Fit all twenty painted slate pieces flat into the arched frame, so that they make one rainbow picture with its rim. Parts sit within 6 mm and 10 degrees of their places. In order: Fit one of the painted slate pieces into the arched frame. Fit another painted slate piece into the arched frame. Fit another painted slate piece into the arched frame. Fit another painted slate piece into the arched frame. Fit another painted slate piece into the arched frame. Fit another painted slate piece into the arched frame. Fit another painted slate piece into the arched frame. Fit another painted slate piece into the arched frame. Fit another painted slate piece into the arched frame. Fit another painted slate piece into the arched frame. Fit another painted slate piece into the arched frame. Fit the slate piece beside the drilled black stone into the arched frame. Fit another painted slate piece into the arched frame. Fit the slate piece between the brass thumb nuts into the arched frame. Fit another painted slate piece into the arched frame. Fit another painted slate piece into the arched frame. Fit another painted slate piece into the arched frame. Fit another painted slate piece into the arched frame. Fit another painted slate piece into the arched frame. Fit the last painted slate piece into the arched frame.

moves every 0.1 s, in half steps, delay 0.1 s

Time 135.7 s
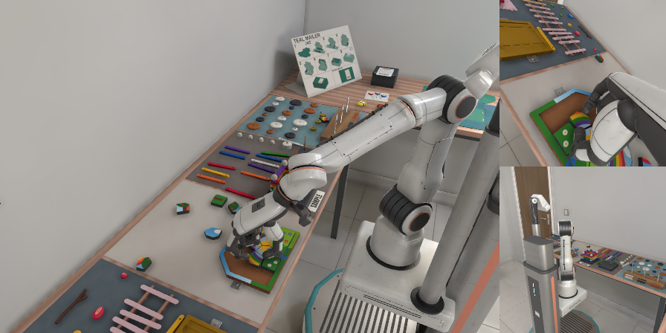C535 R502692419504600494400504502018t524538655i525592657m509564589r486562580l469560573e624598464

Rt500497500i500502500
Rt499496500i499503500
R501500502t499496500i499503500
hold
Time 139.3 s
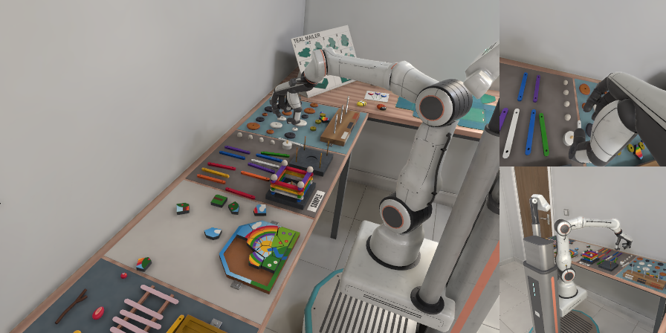C535 R533665567493600496446500584023t524535655i524598656m509562605r486558594l470556585e617598459

R568524602504540499500
R568526599503542498500
R573530595503546498500
R574534594506548498500
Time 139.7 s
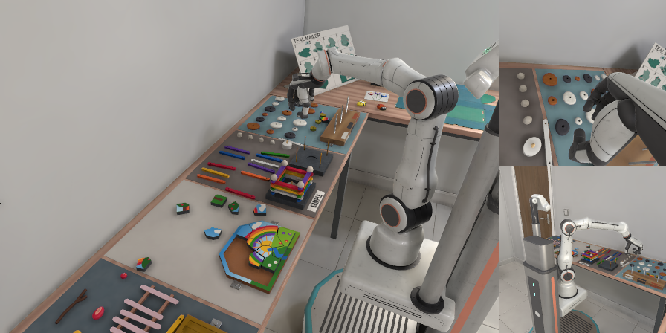C535 R547670589492600498472499596023t524535655i524598656m509562605r486558594l470556585e612598467

R578538589506550498500
R579542580503552498500
R579546570503554498500
R577548562505556496500
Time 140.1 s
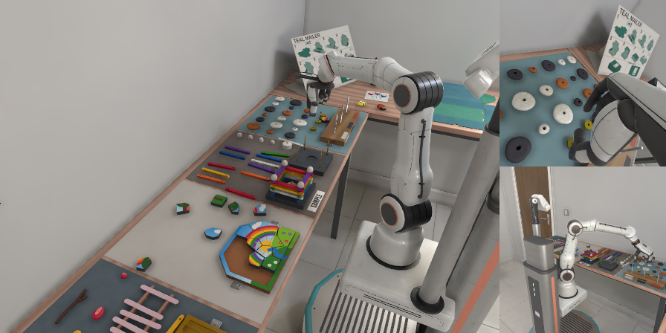C535 R565678609492600502509499600023t524535655i524598656m509562605r486558594l470556585e609600478

R567546546505550496500
R556540532503544495500
R540530519503532495500
R523520510503520498500
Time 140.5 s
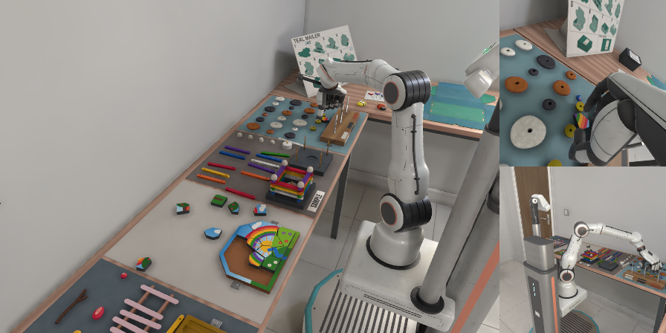C535 R580688620494600506545498589023t524535655i524598656m509562605r486558594l470556585e606603488

R511512501502510499500
R502502499500504497500
R499498498
hold
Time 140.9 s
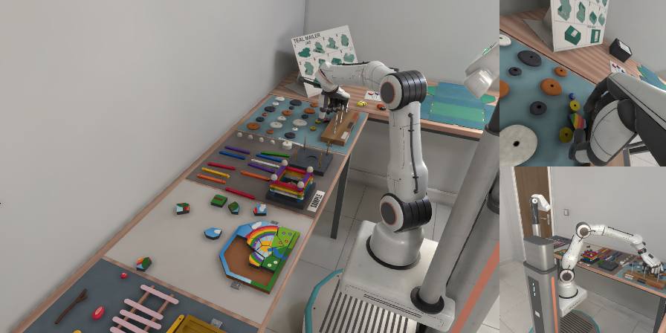C535 R583691621495600507554496584023t524535655i524598656m509562605r486558594l470556585e605604491

hold
hold
R500498497
R499498496
hold
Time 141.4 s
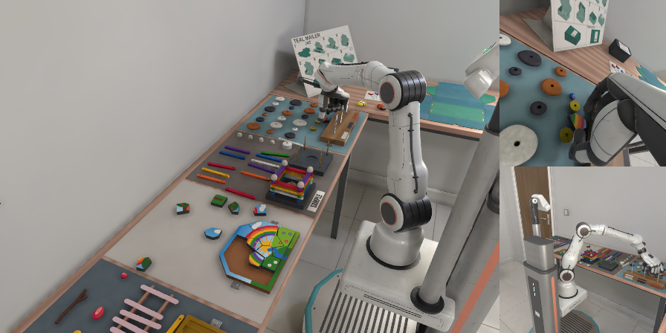C535 R583691621496600507554496584023t524535655i524598656m509562605r486558594l470556585e605604491

hold
hold
R502506499500498500500
R502514499
R500516497
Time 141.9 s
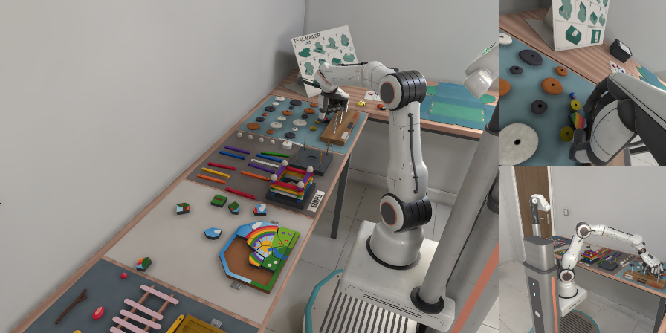C535 R583692621496600507553496585023t524535655i524598656m509562605r486558594l470556585e605604491

R500510497t500503499i500498500
R502506499t501505500i501495500
R502506499
Ri501495500
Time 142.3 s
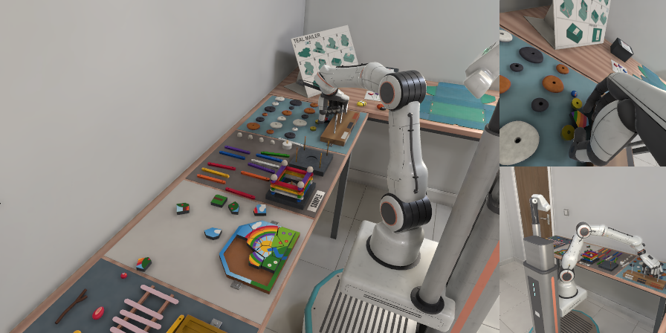C535 R583693621496600507553496585019t524538654i524594656m509562605r486558594l470556585e605604491

Ri500496500
Rt500503500i500496500
Ri500496500
Rt500504500i500495500
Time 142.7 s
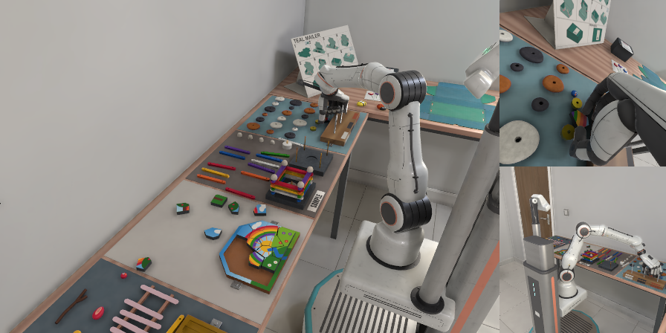C535 R583693620496600507553496585014t524540654i525589656m509562605r486558594l470556585e605604491

hold
Rt500504500i500495500
Rt500504500i500496500
Ri500496501
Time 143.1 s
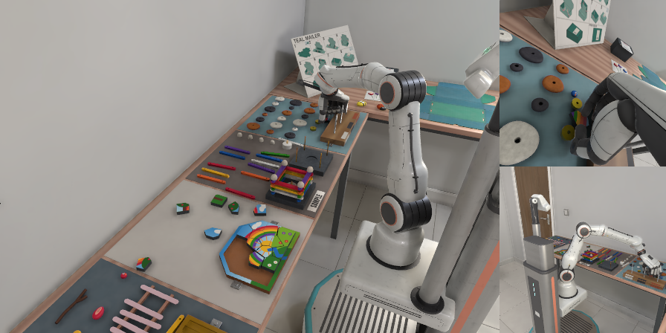C535 R583693621496600507553496585008t524544654i525584656m509562605r486558594l470556585e605604491

Rt500504501i500496501
Rt500504501i500496501
Rt501504500i501495500
Rt501504500i501495500
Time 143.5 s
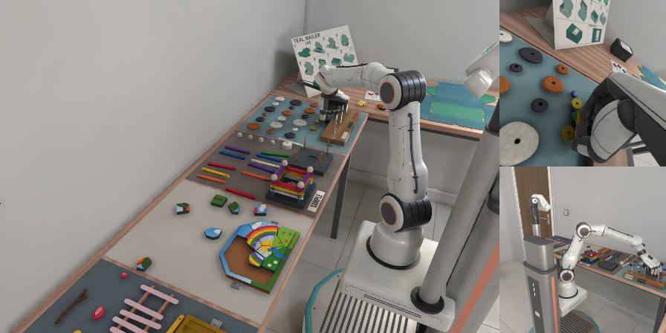C535 R583693621496600507553496585001t524548655i526580657m509561605r486558594l470556585e605604491

R500498500500500500500t500504500i500495500
Rt500504500i500496500
Rt500504500
Rt500504500
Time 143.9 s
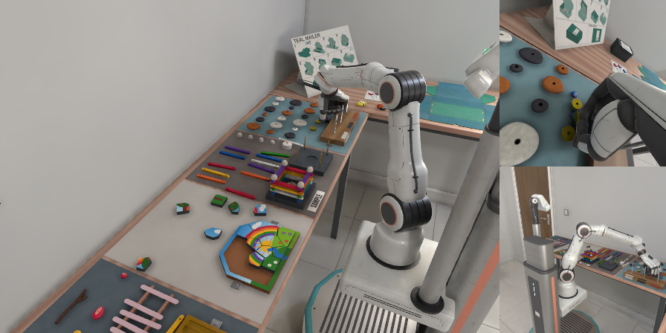C535 R583693621496600507553496585000t524553654i526575657m509561605r486558594l470556585e605604491

Rt500504500
Rt500498500i499507500
Rt500491500i499512500
Rt500485501i498514499
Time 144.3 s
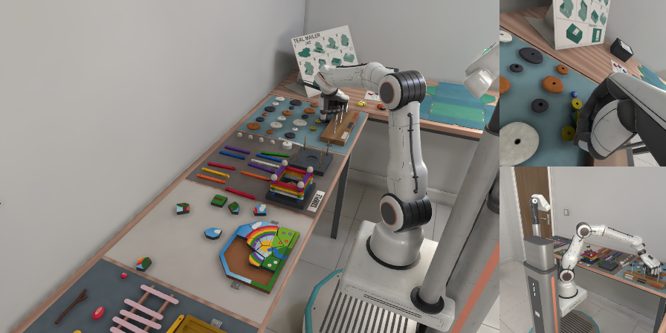C535 R583693621496600507553496585000t524554655i526578657m509562605r486558594l470556585e605604491

Rt499483501i498515500
Rt499486501i498512500
R500500497t499489501
Rt500492501
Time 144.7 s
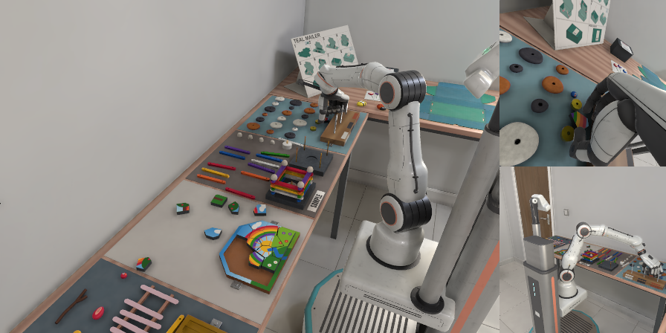C535 R583693621496600507553496585020t524537655i524596656m509562605r486558594l470556585e605604491

Rt500494500
hold
R500498497t500498500
R500494497t500499500
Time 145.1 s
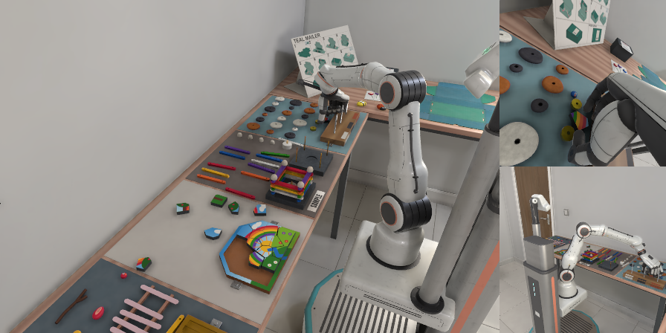C535 R583693621496600507553496585026t523531654i524597656m509562605r486558594l470556585e605604491

R500486497t500501500
R499482498t500504500
R499486498t500505500
hold
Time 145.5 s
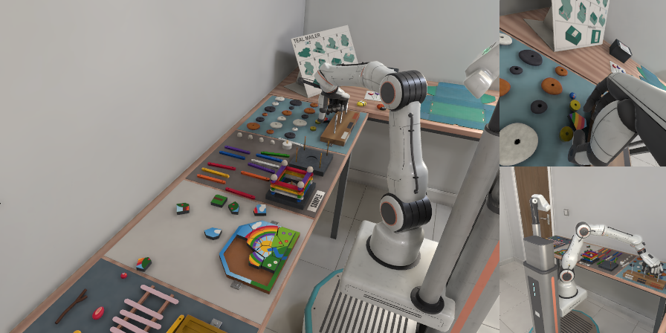C535 R583691621496600507553496585025t524533655i524597656m509562605r486558594l470556585e605603490

R502498499
hold
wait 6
R500508497
R500516497
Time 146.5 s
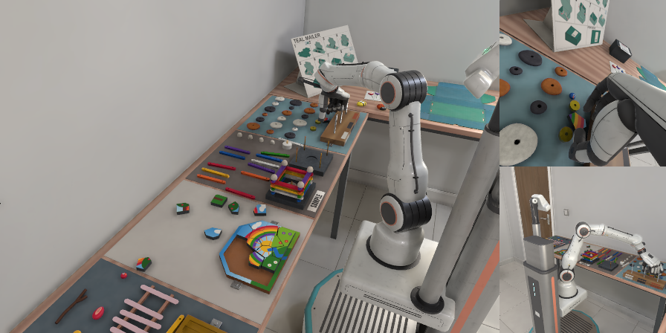C535 R583691621496600507553496585022t524536655i524597656m509562605r486558594l470556585e605603490

R500516497500498500500
R500510500t500502500i500497500
R502506499t501504500i501495500
R502506499i501495500
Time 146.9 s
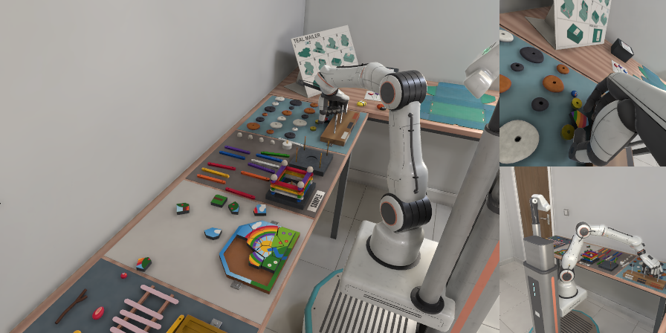C535 R583693620496600507552496585022t523536654i524597656m509562605r486558594l470556585e605604491

Rt501504501i501495500
Ri500495500
Ri500495500
Rt500504500i500495500
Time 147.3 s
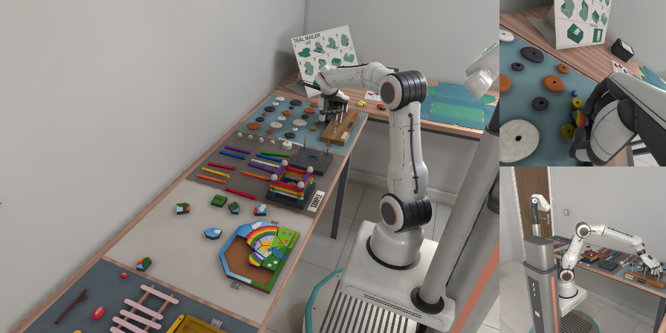C535 R583693620495600507552496585016t524538654i525590657m509562605r486558594l470556585e605604491

Rt500504500i500499500
Rt500504500
Rt501504501i500501500
hold
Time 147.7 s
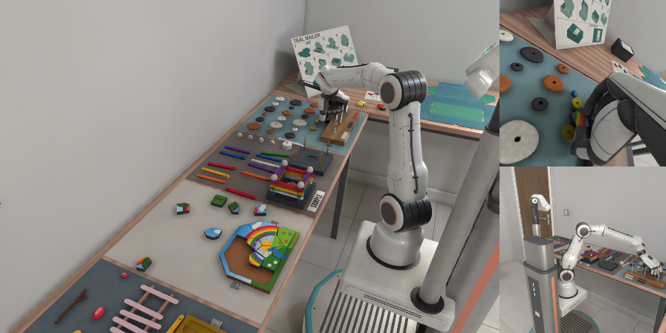C535 R583694621496600507552496585011t524542654i525588657m509562605r486558594l470556585e605604491

Rt500503501
Rt500503501
hold
Rt500503501
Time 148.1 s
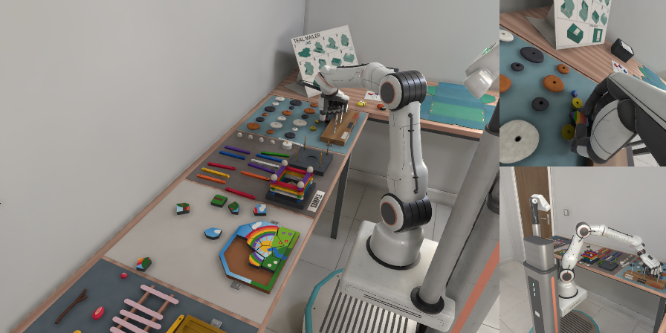C535 R583694620496600507552496585007t524546654i525589657m509562605r486558594l470556585e605604491

Rt500502501
R500498500t500502501
hold
Rt500502500
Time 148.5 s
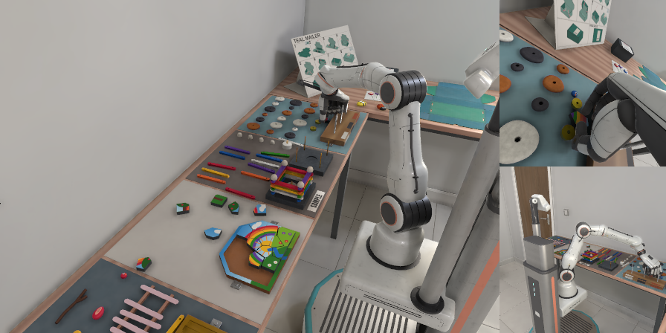C535 R583693621496600507552496585004t524549655i525589657m509562605r486558594l470556585e605604491

R500500497t500503500
Rt500498500i500499499
Rt500487502i500504500
Rt499480502i499509500
Rt499480502i499508500
Rt499484501
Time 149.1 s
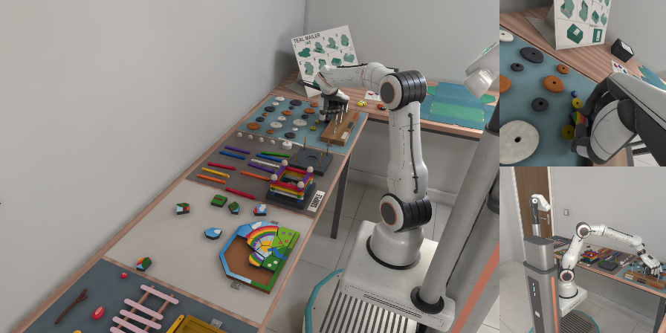C535 R583693621496600507552496585014t524542655i525593657m509562605r486558594l470556585e605604491

Rt500491500
hold
Rt500498499
Rt500501499
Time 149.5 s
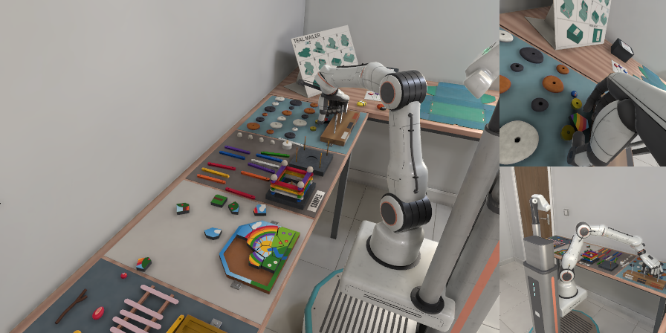C535 R583693621496600507552496585029t524529654i524597657m509562605r486558594l470556585e605604491

Rt500502499
Rt500503500
Rt500504500
Rt500504501
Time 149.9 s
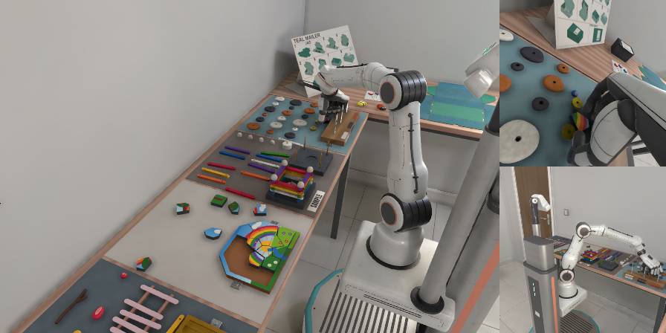C535 R583694620496600507552496585027t524531653i524597657m509562605r486558594l470556585e605604491

Rt500504501
R502496499t500503502
R502490499t500503502
R502484499
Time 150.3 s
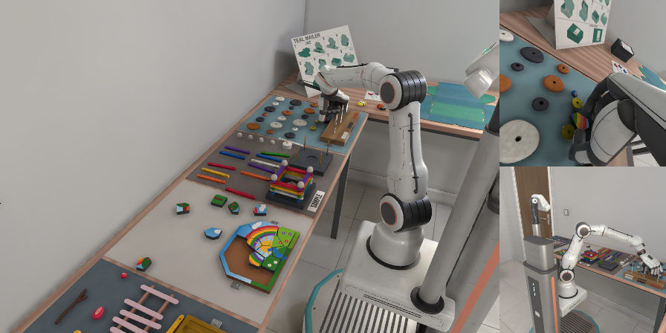C535 R583693620496600507552496585023t524535654i524597657m509562605r486558594l470556585e605604491

R500484500
Rt500500499
Rt500499499
R500498497
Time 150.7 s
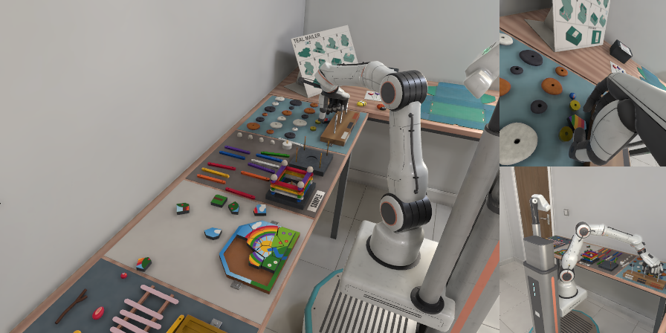C535 R583691621496600507552496585021t524537655i524597657m509562605r486558594l470556585e605603490

hold
R500498497500502500500
R501498494500504500500
R499498493500504500500
R499498493500504500500
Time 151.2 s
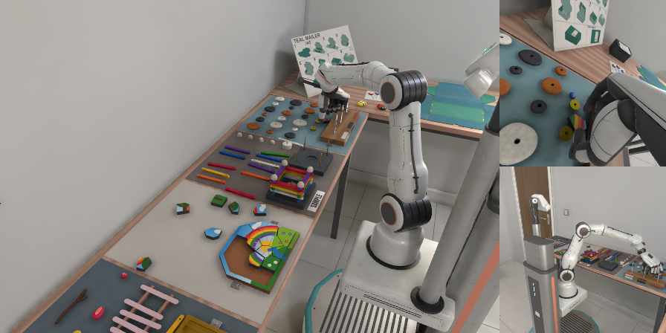C535 R583691620496600507553496584022t524536655i524597657m509562605r486558594l470556585e605603490

R498498494
hold
hold
R502500499
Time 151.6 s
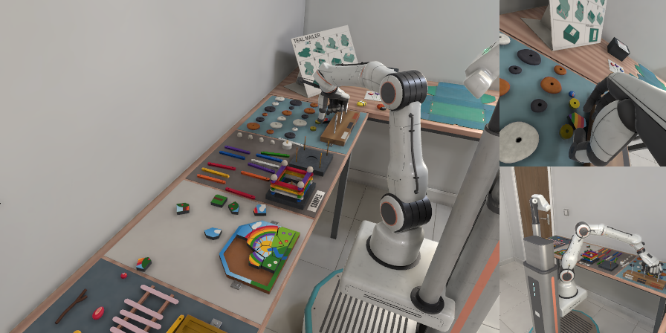C535 R583691619496600507555496584022t524536655i524597657m509562605r486558594l470556585e605603490

R502508499
R502516499
R502516499
R499510498t500503500i500497500
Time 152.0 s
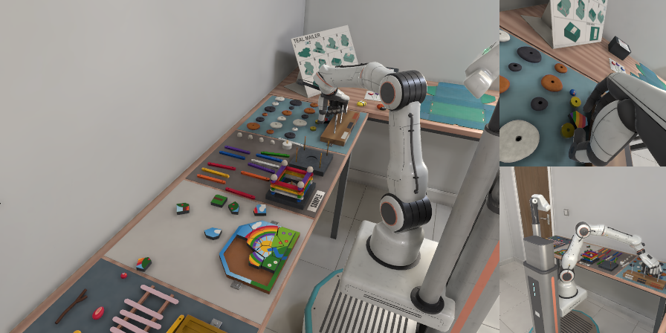C535 R583693619496600507555496584022t524536654i524597657m509562605r486558594l470556585e605603490

R499506498t501505500i501495500
R500508500t501505501
Ri500495500
Ri500495500
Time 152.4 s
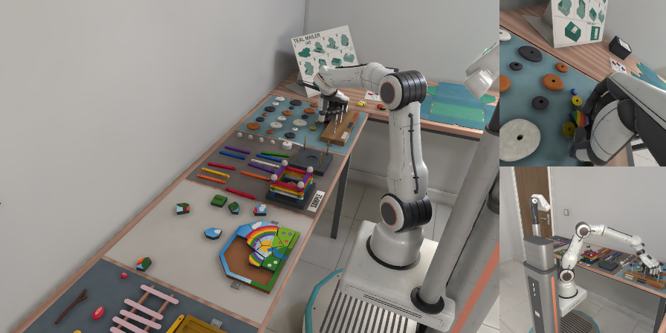C535 R583694619496600507555496584017t523538654i525593657m509562605r486558594l470556585e605603490

Ri500495500
Rt501503501i501495500
Rt501504501i500501500
R502508499t500502500i500498499
R500500500500500500500t501503499i501496498m500500497r500500497l500500497
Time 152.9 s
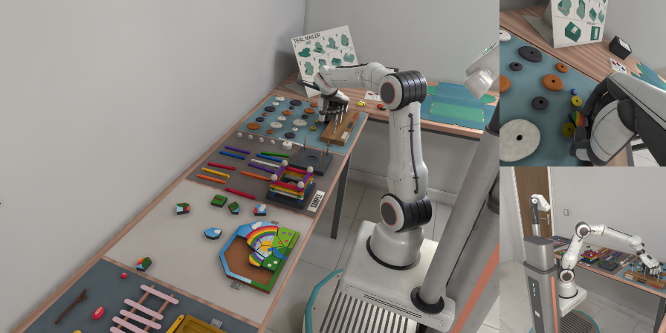C535 R583693619495600507555497584014t524540654i525589657m509562605r486558594l470556585e605603490

Rt501504499i501494498m500500496r500500496
Rm500500495r500500496l501500496
Rt500503500i500497499m500500496r500501496l501501497
Rt500503500i500497500m500501497l500501497
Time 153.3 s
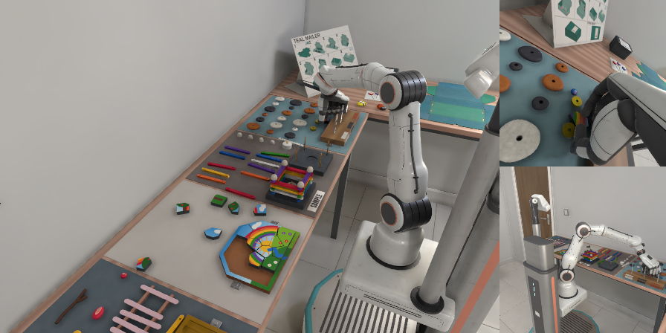C535 R583694619495600507555497584007t525544653i526584655m509562600r486557590l470556581e605604490

Ri500498500
Rt500499500i500503500m500500501r500500501l500500501
Rt500495501i499509501m500500503r500500503l501498504
Rt499493501i498512501m499502505l501498504
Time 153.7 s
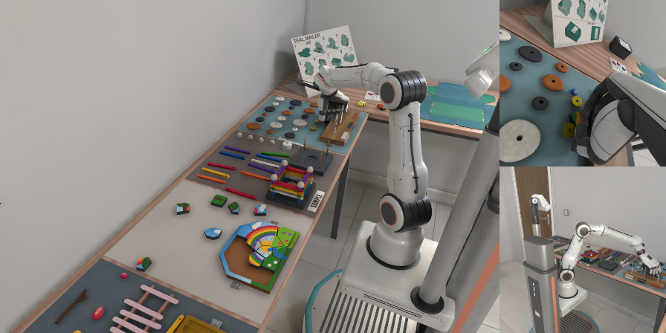C535 R583694619495600507555497584006t525545653i526584655m509562599r486558588l470557580e605604490

Rt499494502m499500503r499500503l501499503
Rt499495502m500500503r499500503l500500502
Rt500496502
Rm500500502r500499502
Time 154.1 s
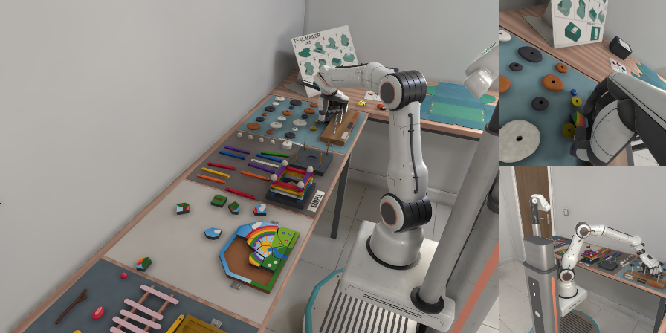C535 R583693619495600507555497584017t524539654i524594656m509562603r486558592l470555584e605603490

R500502497m500499502
R500508497
R502514499t501504500i501497500m500500501
R502514499500500497500i501496500
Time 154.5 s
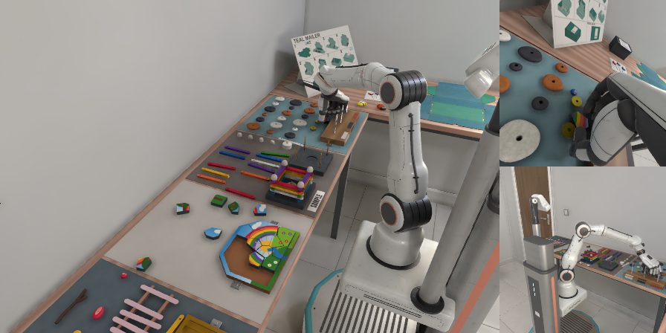C535 R583693619495600507555497584017t524539654i524594656m509562605r486557594l470555584e605603490

R502512499i500496500
Ri500496500
Ri500496500
Rt500503501i500495500
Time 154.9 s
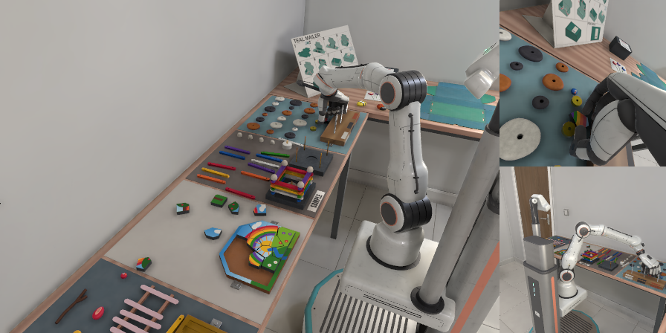C535 R583694619496600507554496584013t524541653i525590656m509562605r486557594l470555584e605603490

Rt500503501i500495500
Rt500503501i500501500
Rt500504501
hold
hold
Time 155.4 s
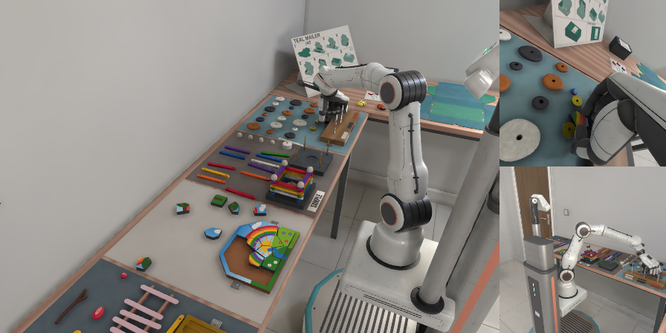C535 R583694619496600507554496584010t524543653i525589657m509562606r486557594l470555584e605604490

Rt500503502
hold
Rt500503501i500499500
Rt500503501
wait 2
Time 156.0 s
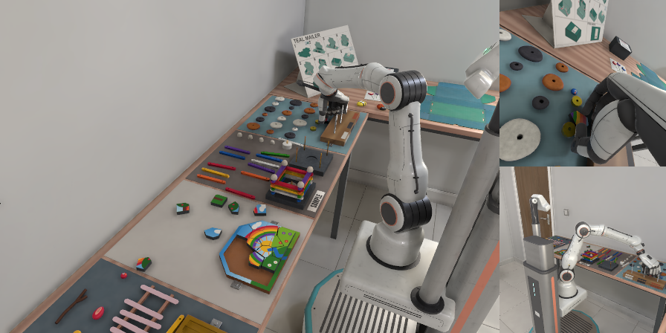C535 R583694619496600507554496584008t524546654i525589657m509562606r486557594l470555584e605603490

hold
hold
Rt500501502
hold
hold
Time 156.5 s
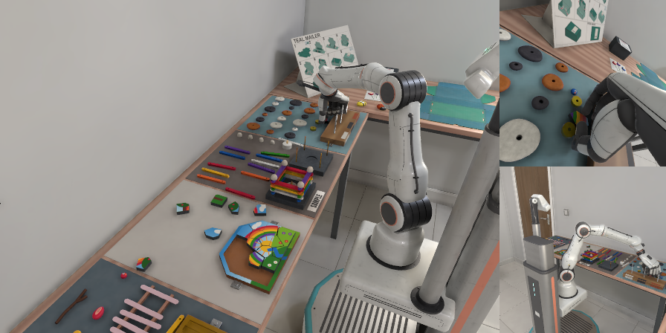C535 R583694619496600507554496584004t524550653i525589657m509562606r486557594l470555584e605604490

Rt500501502
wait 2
Rt500500502
Rt500500502
hold
Rt500500502
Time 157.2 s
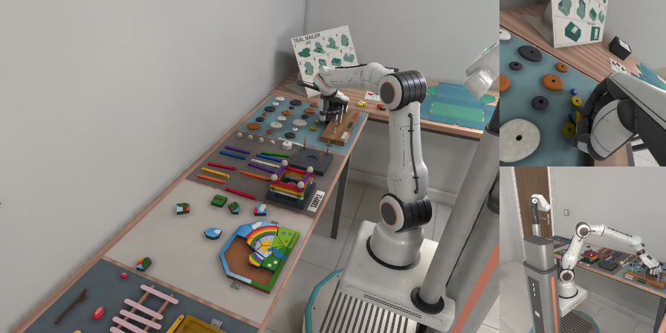C535 R583694619496600507554496584000t525554653i525589657m509562606r486557594l470555584e605604490

hold
Rt500500502
Rt499500502
Rt499500502
hold
Rt500500502
hold
Rt500500502
Rt500500502
hold
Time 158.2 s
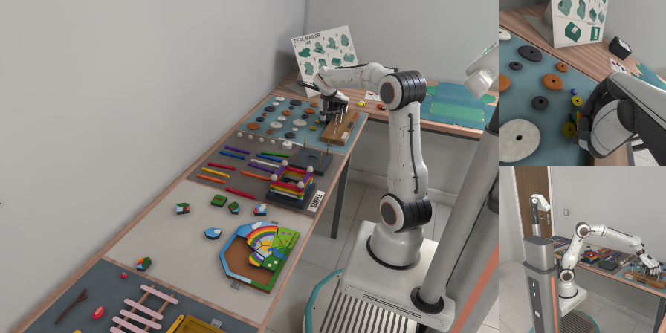C535 R583694619496600508554496584000t525558653i525589657m509562606r486557594l470555584e605604490

Rt500500502
Rt499500502
hold
Rt499496502
Rt500499500i501495498m500500498r500500498l501501499
Rt501502498i502491496m500499495r500500496l501501497
Rt501505498i502490496r500500496l501501496
